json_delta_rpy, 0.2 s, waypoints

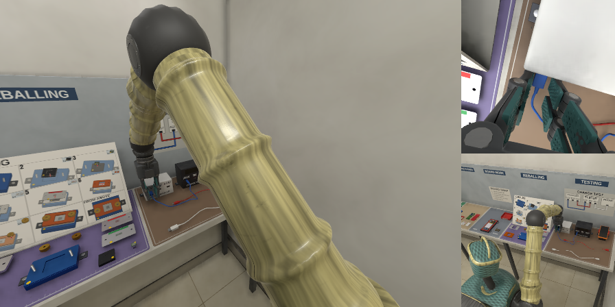R 831 -125 56, 0 0 -100, 2 -100 0, 24. Base. Camera 127 -53 475, 77 -53 -36, -57 -82 0

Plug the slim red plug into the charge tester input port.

{"arm": {"position": {"x": -0.8, "y": 1.1, "z": 5.2}, "rotation": {"roll": 0.0, "pitch": 0.0, "yaw": 0.2}, "grip": 0.27}}
